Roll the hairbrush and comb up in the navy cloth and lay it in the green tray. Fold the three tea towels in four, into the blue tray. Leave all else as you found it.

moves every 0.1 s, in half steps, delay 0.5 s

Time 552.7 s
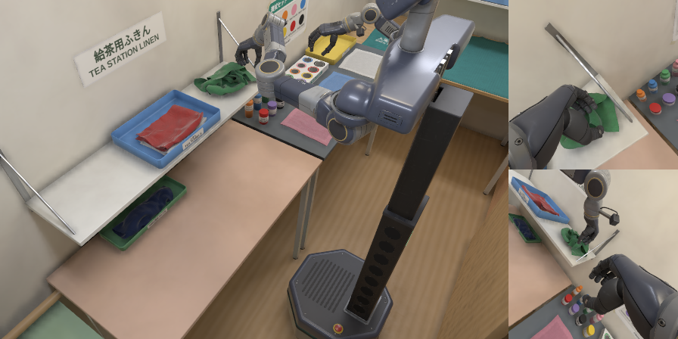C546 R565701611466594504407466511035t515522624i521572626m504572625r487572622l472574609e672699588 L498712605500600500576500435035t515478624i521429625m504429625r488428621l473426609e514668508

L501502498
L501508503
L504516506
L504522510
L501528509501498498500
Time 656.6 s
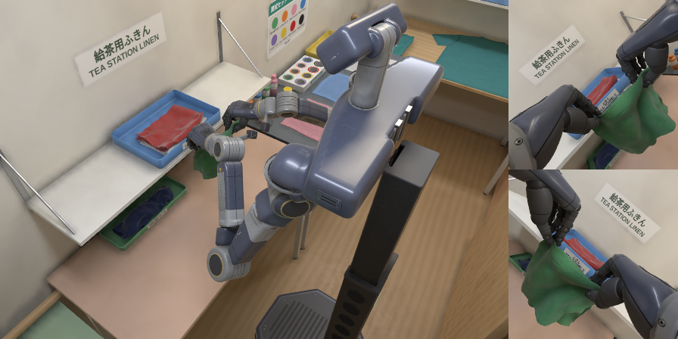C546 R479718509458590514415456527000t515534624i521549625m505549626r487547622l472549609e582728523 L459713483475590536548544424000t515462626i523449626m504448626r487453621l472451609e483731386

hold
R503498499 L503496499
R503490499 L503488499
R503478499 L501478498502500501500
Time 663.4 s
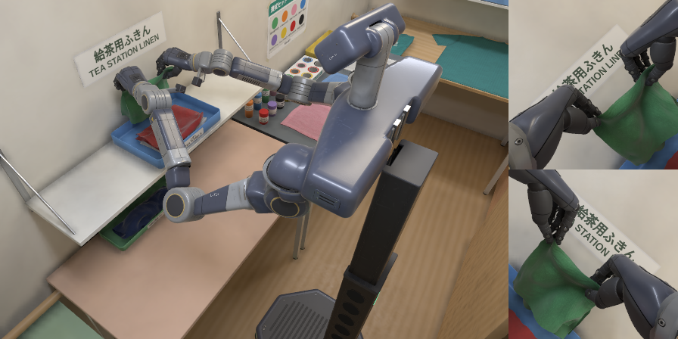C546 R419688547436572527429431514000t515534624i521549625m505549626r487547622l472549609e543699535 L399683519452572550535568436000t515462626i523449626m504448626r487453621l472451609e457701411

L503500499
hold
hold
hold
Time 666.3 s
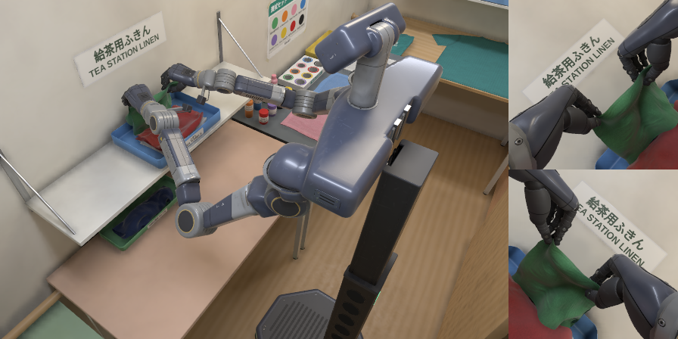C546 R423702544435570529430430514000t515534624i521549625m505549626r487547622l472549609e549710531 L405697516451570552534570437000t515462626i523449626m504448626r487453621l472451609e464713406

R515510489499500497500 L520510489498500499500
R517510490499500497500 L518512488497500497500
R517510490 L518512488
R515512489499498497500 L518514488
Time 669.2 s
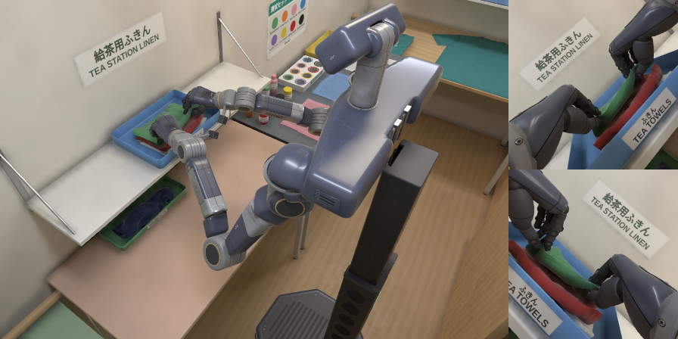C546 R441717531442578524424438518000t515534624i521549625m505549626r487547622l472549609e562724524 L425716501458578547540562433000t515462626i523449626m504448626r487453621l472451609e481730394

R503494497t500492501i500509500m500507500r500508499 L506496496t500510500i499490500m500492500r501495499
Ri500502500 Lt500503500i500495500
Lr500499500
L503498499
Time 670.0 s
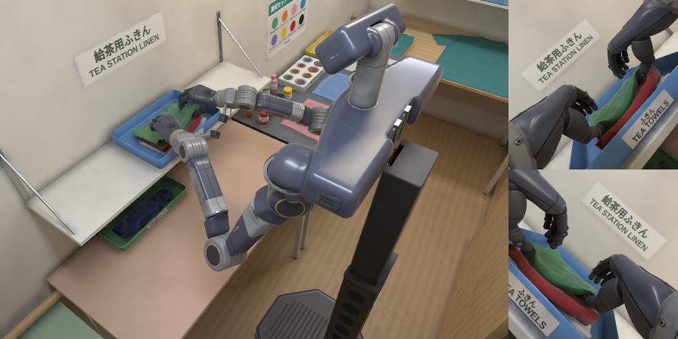C546 R441715531442578524424438518029t515525624i521569625m504569626r487569621l472571609e562724525 L427715500458578547540562433029t515475624i521431625m504431625r488431622l473429609e481730394

R517492490 L513492490
R523486486 L519488486499500502500
R527482483 L521486485
R527482481 L522484483
R527480483 L522482483
R526478485497500497500 L519480484497500497500
R525478487494500493500 L517480485496500494500
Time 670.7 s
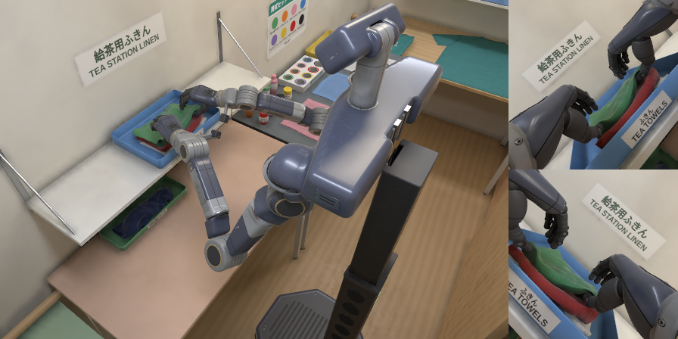C546 R443714530442578524424438518028t515525624i521568625m504569626r487569621l473571609e564725524 L428714499458578547540562433029t515475624i521431625m504431625r488431622l473429609e482731394

R525476487495500491500e496482520 L517478485495500491500
R525476487495500491500 L517476485495500491500
R526474489495500491500 L515474485495500491500
R526474489494498493500 L515472485492500492500
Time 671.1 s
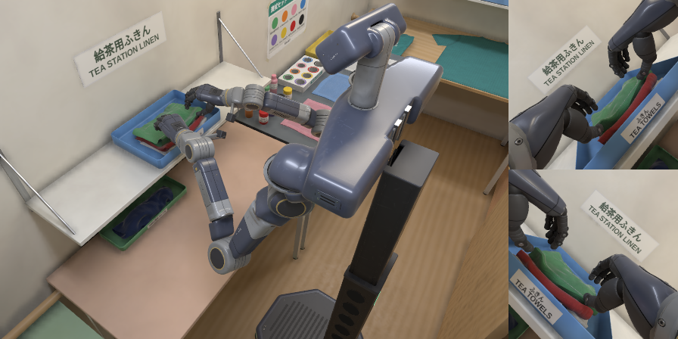C546 R449710526442578524424438519028t515526624i521568625m504569626r487569621l473571609e565725524 L433711496458578546540562432029t515475624i521431625m504431625r488431622l473429609e483732393

R525474491494498493500 L513472484492500492500
R525474493495500491500 L511472483495500491500
R525472493495500491500 L511470483495500491500
R522472494495500491500 L509470484494500493500
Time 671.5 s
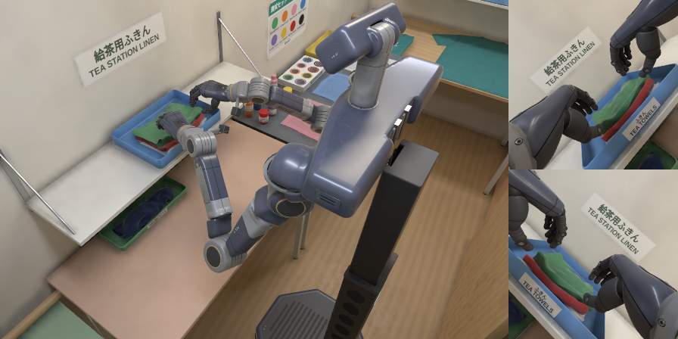C546 R454705523447583520420444521028t515526624i521568625m504569626r487569621l473571609e564722527 L436706493463582543543557430029t515475624i521431625m504431625r488431622l473429609e479729394

R521474496494500493500 L508472486494500493500
R519478495496500494500 L507476488496500494500
R514484497498500495500 L506482490498500495500
R510488498497500497500 L504486491497498497500
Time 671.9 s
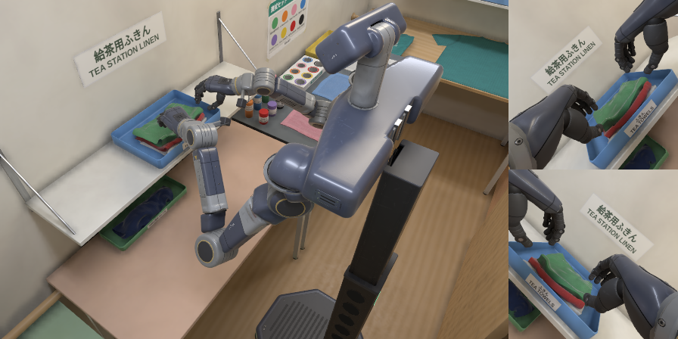C546 R460700521452586516417449523028t515526624i521568625m504569626r487569621l473571609e562718531 L438700489468586539547551428029t515475624i521431625m504431625r488431622l473429609e473724395

R505492498
R503496497 L503496499500500500500
hold
hold
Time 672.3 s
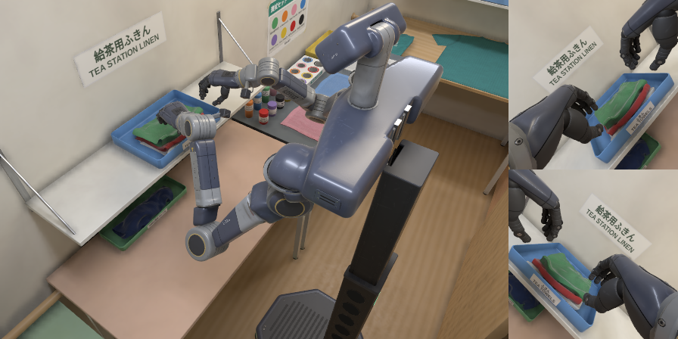C546 R464695521457589513414455525028t515526624i521568625m504569626r487569621l473571609e560714534 L440695486473589536549545426029t515475624i521431625m504431625r488431622l473429609e469720397

R497500503499500497500t500503500i500496500m500495500r500497500l500496500 L497500503499500497500t500495500i500504500m500504500r500504500l500504500
R491502507498502495500t500504500i500495500m500494500r500496500l500495500 L492502510498498495500i500505500r500505500l500505500
R483504510494502493500t500504500i500495500m500494500r500496500l500495500 L487504516495498491500t500495500i500505500m500505500r500505500l500505500
R477504514492502492500t500504500i500495500m500496500r500496500l500496500 L481506520493496491500t500496500i500505500m500505500r500504500l500504500e479476515
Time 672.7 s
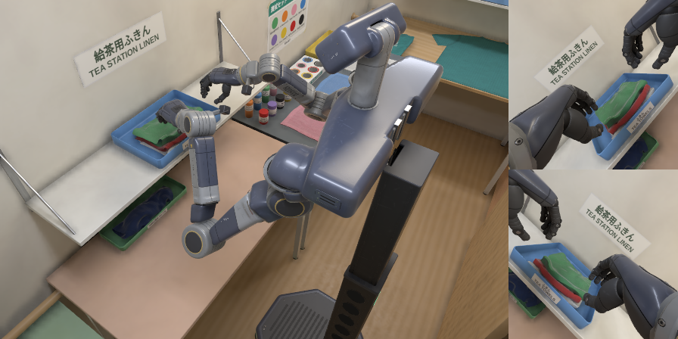C546 R465694521458590512414456525028t515526624i521568625m504569626r487569621l473571609e560713534 L440694486473590535550544426029t515475624i521431625m504431625r488431622l473429609e468719397

R474508515493502491500t500503500i500497500r500496500 L480508522494496489500t500496499i500502500m500501500
R477510514493502491500m500498499 L482510523494496489500t501488496i500506498m500503499
R478510512491502490500t500508498i500495499m500497499 L483510521494496489500t500497499i500502499m500501499
R479510513491504490500t500501500i500499500m500499500 L483512519495496487500t501493498i500504499m500503499
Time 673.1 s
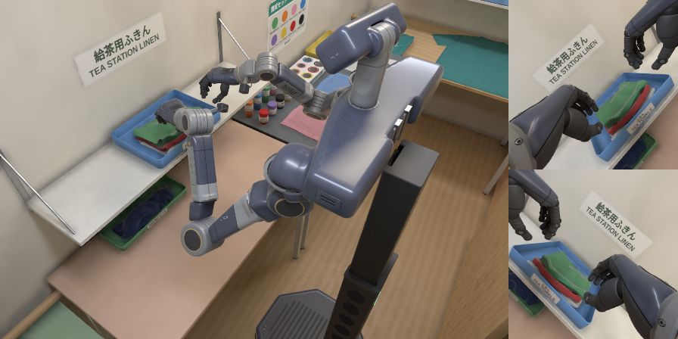C546 R462695522461591510413460527019t515529624i521564625m504563626r487565621l473566609e558712535 L438695488476591533552541425020t515470624i521436625m504435625r488436622l473434609e466717400

R479514513492504488500i500501500m500501500e481478505 L483514519495496487500t501490497i499506498m500504499
R479516513492502488500 L483516519492496488500t501489496m500503499
R480518511492502488500m500501500 L484518517492496488500t499506502i500497501m500498501
R481520509492502488500 L487520516493496486500t499512504i501495502m500497502
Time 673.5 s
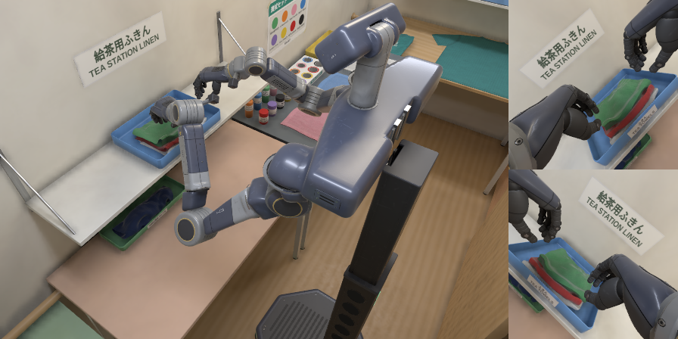C546 R457697526468595505410468530011t515533624i521560625m504560625r487561621l473563609e553708535 L434697493484595527558532425006t516462622i521441624m504439624r488438622l473436609e462712404

R481522509491502490500 L488520514492498488500
R482522506493500491500 L488522514493500491500
R487524505493500491500 L488524513493500491500
R488526504493500491500 L492526510494500489500
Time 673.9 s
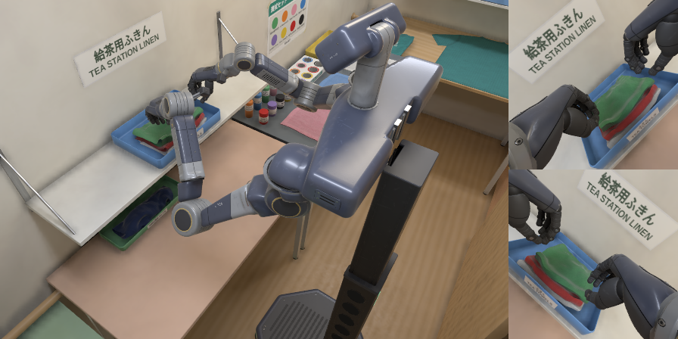C546 R452701528477597499408479534013t515533624i521561625m504561625r487561621l473563609e549704536 L430701497493597521563521425000t516456621i520444623m504442624r488438622l473436609e461708408

R490528502493500491500 L495528507493500491500
R495528502493500491500 L496528505495498491500
R501528498496500494500 L502528501
R505530493 L508530497498500499500
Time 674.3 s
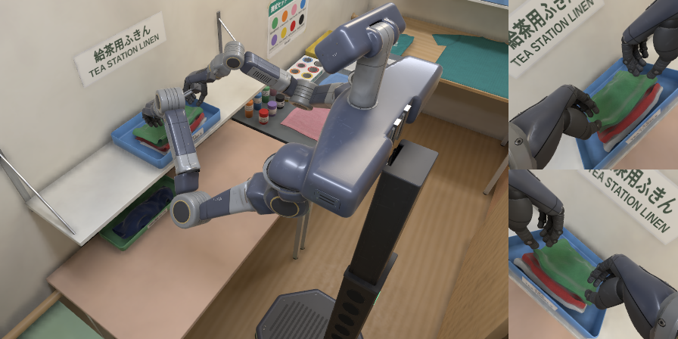C546 R448707530486599493407489536013t515533624i521561625m504561625r487561621l473563609e545702535 L427707501502599515565511425013t515467624i521440625m504439625r488438622l473436609e460706412

R508530492 L509530493
R509528495 L509528493
R508526497 L507526494
R506522496 L505522498
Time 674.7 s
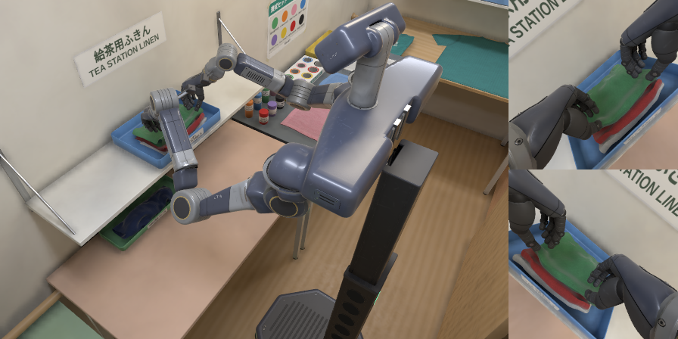C546 R446714531492599488407497536013t515533624i521561625m504561625r487561621l473563609e543702533 L426714502508599512566504425013t515467624i521440625m504439625r488438622l473436609e460706414

R503518497 L503518497
R503512499e503500503 L503512497
Le497498497
L503500499
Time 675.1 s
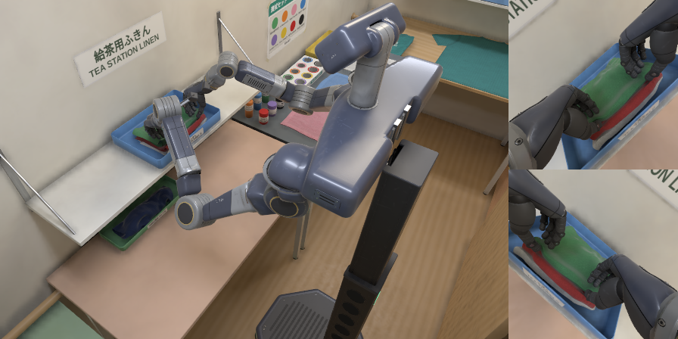C546 R448720530492599489407497536013t515533624i521561625m504561625r487561621l473563609e546706532 L428720501508599511566503425013t515467624i521440625m504439625r488438622l473436609e463710412

R503498497
hold
hold
hold
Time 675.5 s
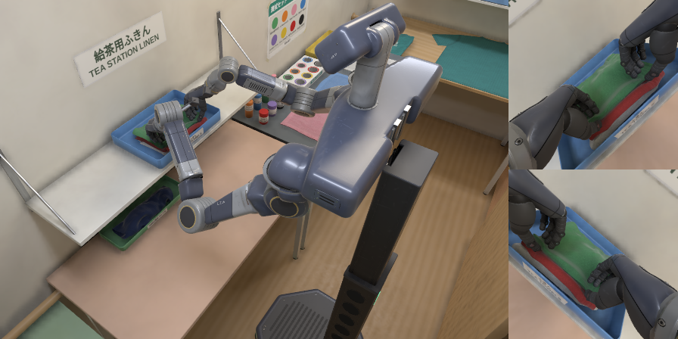C546 R448723530492599489407497536013t515533624i521561625m504561625r487561621l473563609e547707532 L428723501508599511566503425013t515467624i521440625m504439625r488438622l473436609e464712411

R503502499 L503500499
hold
R501502498 L503502497
hold
R503502497
Rt499500500 L503500499
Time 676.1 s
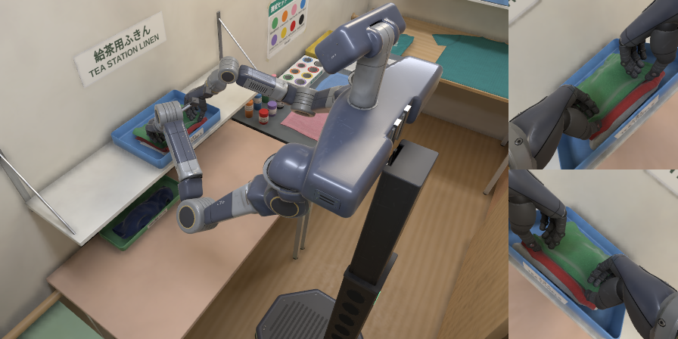C546 R448723530492599489407497536013t515533624i521561625m504561625r487561621l473563609e547708532 L428723501508599511566503425013t515467624i521440625m504439625r488438622l473436609e463711411

L503502499
R501502498
hold
L503500499
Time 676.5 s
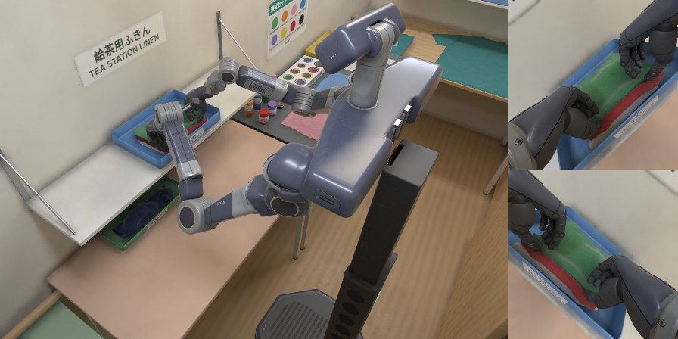C546 R448723529492599489407497536013t515533624i521561625m504561625r487561621l473563609e547708532 L428723501508599511566503425013t515467624i521440625m504439625r488438622l473436609e464712410

Rt500499501 L503502499
R503502499
hold
hold
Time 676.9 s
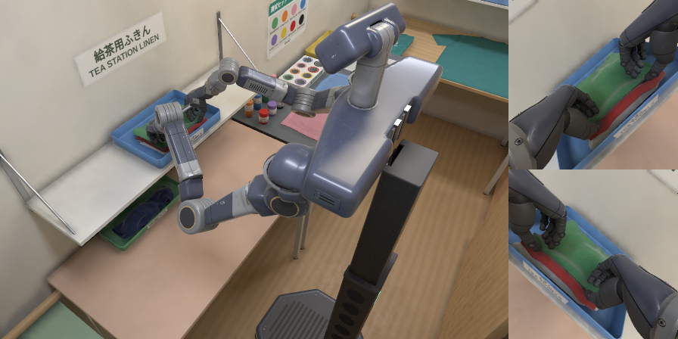C546 R448724529492599489407497536013t515533624i521561625m504561625r487561621l473563609e547708532 L428724501508599511566503425013t515467624i521440625m504439625r488438622l473436609e464712410

hold
Rr500500501
hold
hold
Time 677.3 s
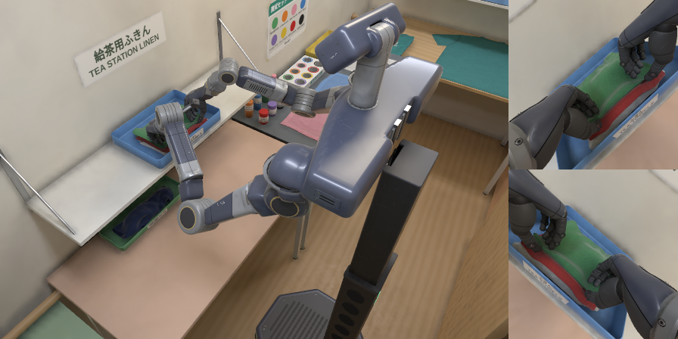C546 R448724529492599489407497536013t515533625i521561625m504561625r487561621l473563609e547708532 L428724501508599511566503425013t515467624i521440625m504439625r488438622l473436609e464712410

R502502496 L501502498
R502504496t501500499
L503502499
R503502499r501501500 L503502499t499500500m500500499
R503502499t500499500 L503502499
R503504499 L503502499
hold
R501502498 L503502499m500500501
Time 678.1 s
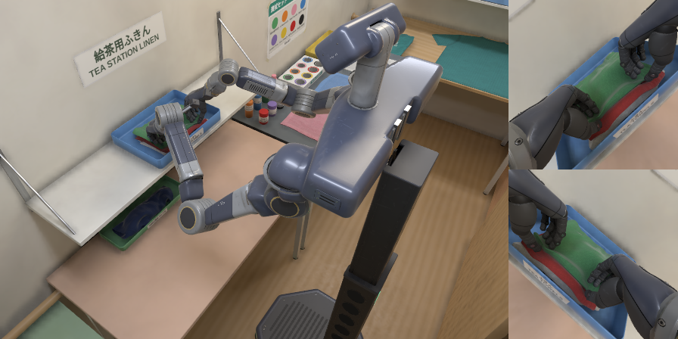C546 R448725529492599489407497536012t515533624i521561625m504561625r487561622l473563609e547708532 L428724501508599511566503425013t515467624i521440625m504439625r488438622l473436609e464712410

R501502498t499498501r499500500 Lt500499500
L500502500
hold
hold
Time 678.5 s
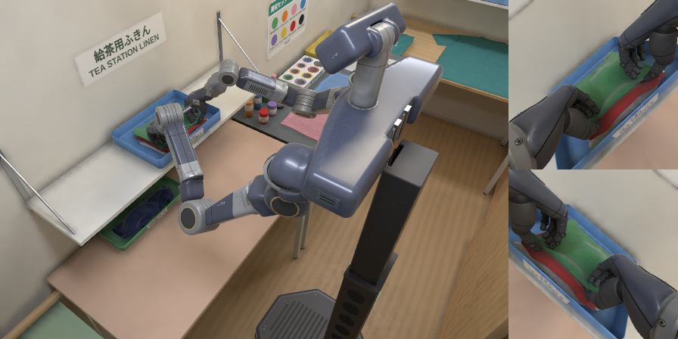C546 R448725529492599489407497536012t516533624i521561625m504561625r488561622l473563609e548709531 L428725501508599511566503425013t515468624i521440625m504439624r488438622l473436609e464712410

hold
R503496499 L501494498
R503488499r500501499 L501488498
R502480501 L501480498
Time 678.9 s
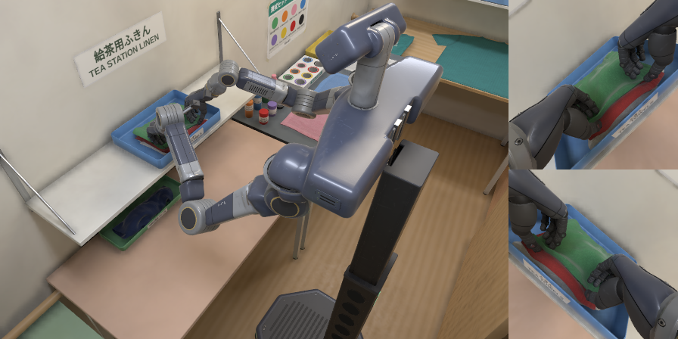C546 R448725529492599489407497536013t515533624i521561625m504561625r487561622l473563609e547709531 L428725501508599511566503425013t515468625i521440625m504440625r488438622l473436609e464712410

R503474499t499499500r500501500 L503474497
R503470499t499500500r500500501 L503470497
R503468499t500501500 L503470499
R503470499 L501472498
R503472499 L501472498503500499500
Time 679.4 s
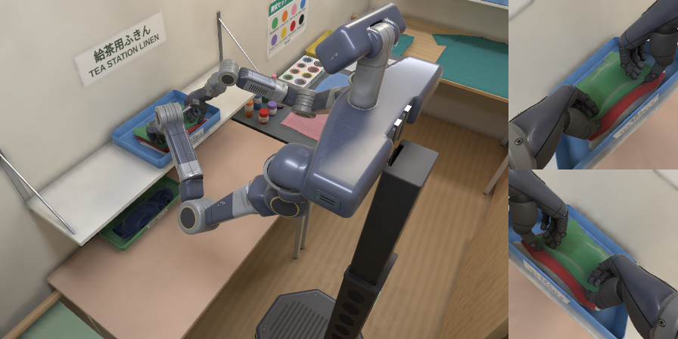C546 R448724529492599489407497536013t515532625i521561625m504561625r487562621l473563609e547708532 L428724501508599511566503425012t515467625i521440625m504439625r488438622l473436609e463711411

R501474498 L501474498
R501478498 L502478496
R503484499 L503484497
R503486499 L503488499
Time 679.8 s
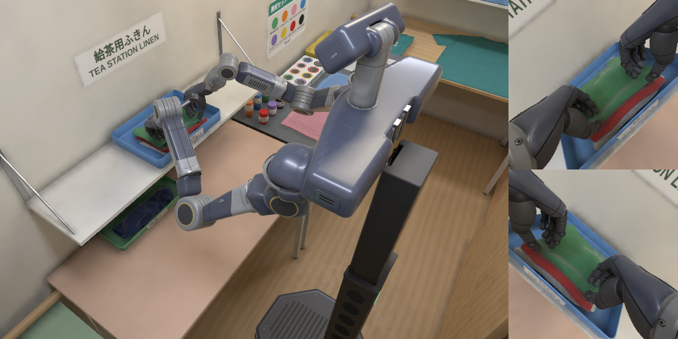C546 R448718530492599489407497536013t514532625i521561625m504561625r487562622l473563609e545705533 L428718501508599511566503425012t515467624i521440625m504439625r488438622l473436609e462709412

L503492499
hold
hold
hold
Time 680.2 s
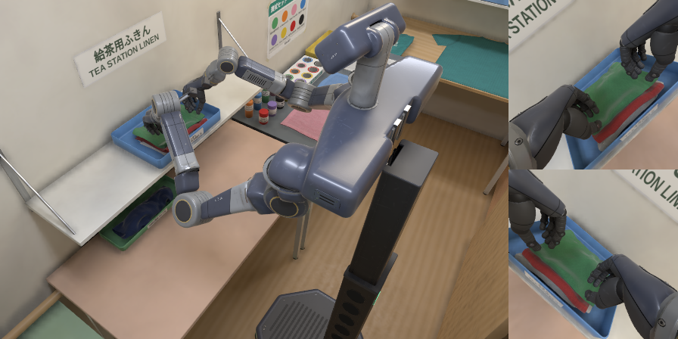C546 R448713530492599489407497536013t515533625i521561625m504561625r487562622l473563609e544702534 L427712501508599512566504425012t515467624i521440625m504439625r488438622l473436609e461707413

hold
R503500499
hold
hold
hold
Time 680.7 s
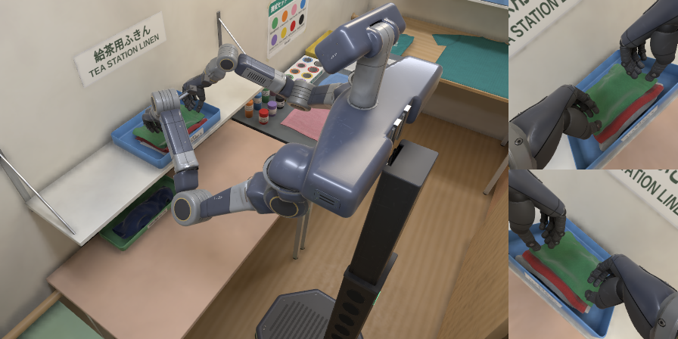C546 R448712530492599489407497536013t515533625i521561625m504561625r487562622l473563609e544702534 L427712501508599512566504425012t515467624i521440625m504439625r488438622l473436609e460706413

R508490497503502503500t500492500i500508500m500508500r500508500l500508500 L505490493501500503500t500508500i500491500m500492500r500492500l500492500
R517478496504502506500t500483500i500517500m500517500r500516500l500513501 L508480486504500506500t500517500i500483500m500483500r500487500l500488500
R526466494507500509500t500477500i500523500m500523500r500523500l499522500 L512468477506500511500t500524500i500477500m500478500r500481500l499478500
R534460492510500513500t500478500i500522500m500517501r500518500l500519499 L517460470507500514500t500523500i500478500m500483500r500479500l500481499
R536458491510500513500m500514500r500514499e523504512 L520458467509500515500m500486500
R539460490510500513500e525504513 L521460465510500513500r500491500
R541464491511500515500l501502499 L522464463509500515500l501498500
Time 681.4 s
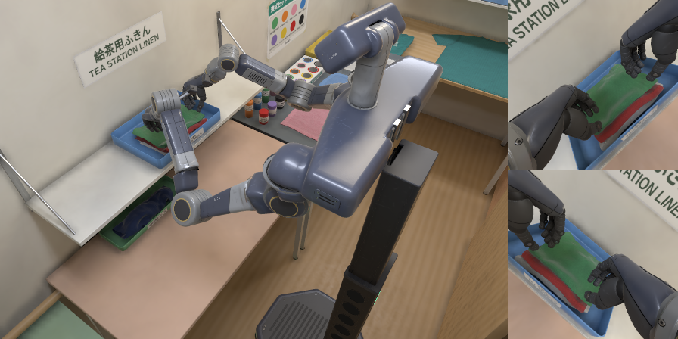C546 R449709530489599491407493537037t515521625i521573625m504573625r487574622l472574610e545703534 L428709499505599514566507425036t515478625i521427625m504427626r488428622l472427610e460707412

R541468489509500515500r500501500l500502499 L522468463509500515500e503512471
R544470488508500512500l500501500 L525472461508502512500l500498500e503512471
R548474489507500509500 L528474459507502509500l499498499e505512476
R548476488506498507500l500501500 L528476459505500509500e507512479
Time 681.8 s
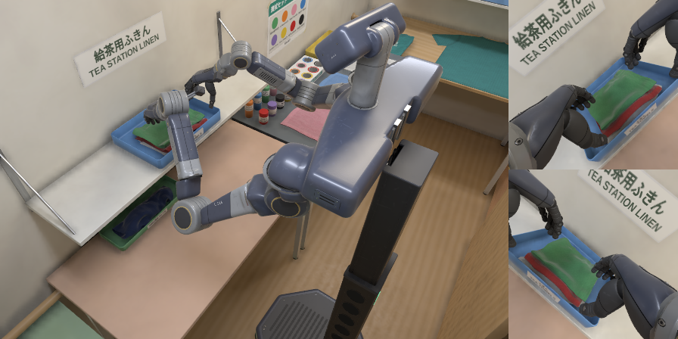C546 R456701528480598498408482536071t515504625i521590625m504590626r487590621l472590609e550704536 L431701493496598520564518426071t515497625i522410625m504411626r488410622l472411609e461709407

R550478488506500507500 L528478459505500509500e507510479
R550480488506500507500 L530480458506500507500
R551482486506500507500 L531484456504500506500
R551484486506500507500 L531486456504500506500
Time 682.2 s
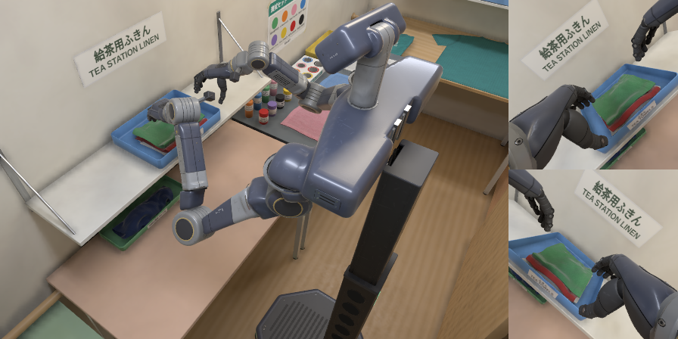C546 R465695526470595504411470534073t515503625i521591625m504591625r487591621l472592608e556707537 L436694485486595527562529427073t515498625i522409625m504409626r488409622l473410609e462712401

R551488486504500506500 L530486458504500506500
R547490487504500506500 L529490462504500506500
R539494488502500505500 L524492467504500506500
R530496491503498503500 L520496473
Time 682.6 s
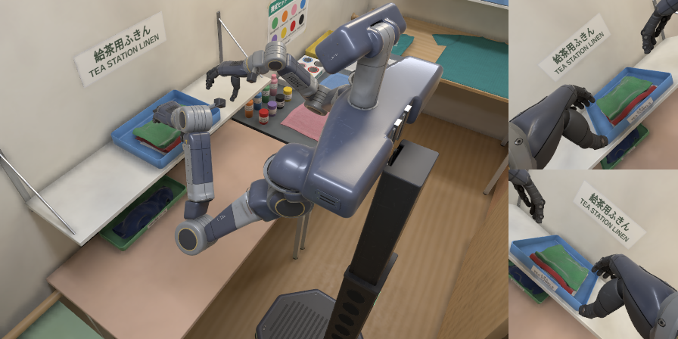C546 R477690524464593509413463532073t515503625i521591625m504591625r487591621l472592608e562710538 L442690475480593531560537429073t515498625i522409625m504409626r488409622l473411609e464715396

R522498494e514502502 L514498482501500503500
R512498498500500500500e509500504
Re502500501 L503500497
R501500498
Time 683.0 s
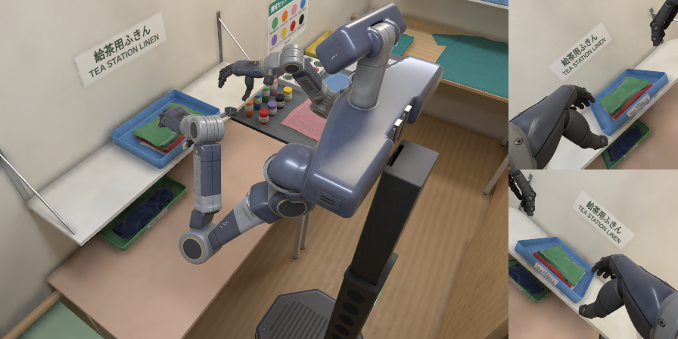C546 R485688521460591512415459532073t515503625i521591625m504591625r487591621l472592608e567713536 L447688468476591534558542430073t515498625i522409625m504409626r488409622l473411609e467718392

L503498499
hold
hold
hold
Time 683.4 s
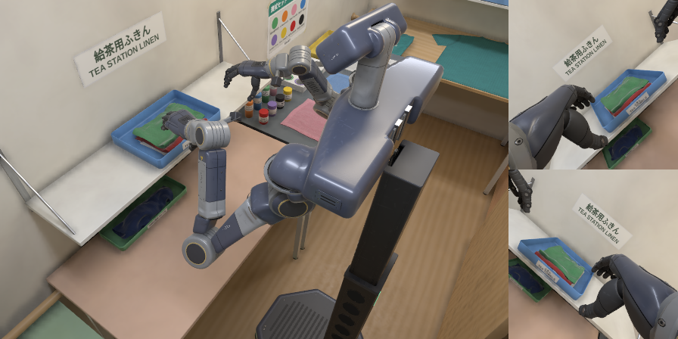C546 R488688521459591512415458531073t515503625i521591625m504591625r487591621l472592608e569714537 L449688466475590534558543430073t515498625i522409625m504409626r488409622l473411609e468719391

hold
hold
hold
hold
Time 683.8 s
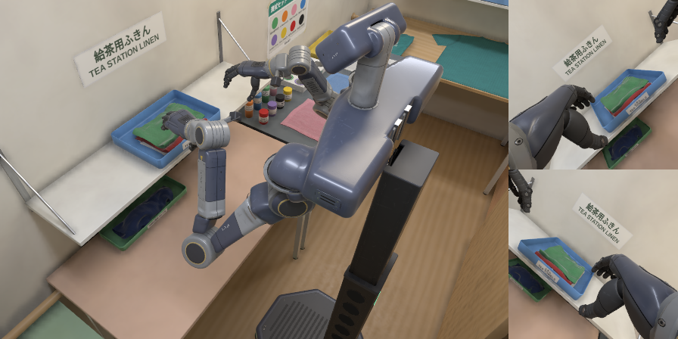C546 R488688521460591512415458531073t515503625i521591625m504591625r487591621l472592608e569714536 L449688466475590534558543430073t515498625i522409625m504409626r488409622l473411609e468719391

hold
hold
hold
hold
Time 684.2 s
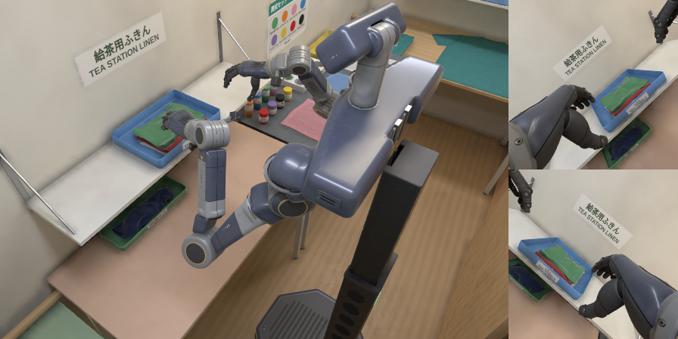C546 R488688521460591512415458531073t515503625i521591625m504591625r487591621l472592608e569714536 L449688466475590534558543430073t515498625i522409625m504409626r488409622l473411609e468719391

hold
hold
hold
hold
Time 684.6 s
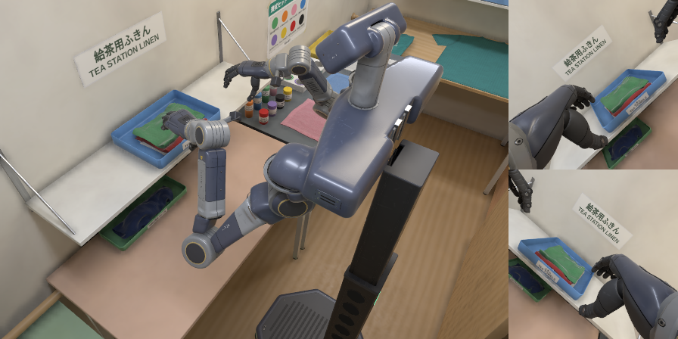C546 R488688521460591512415458531073t515503625i521591625m504591625r487591621l472592608e569714536 L449688466475590534558543430073t515498625i522409625m504409626r488409622l473411609e468719391

done
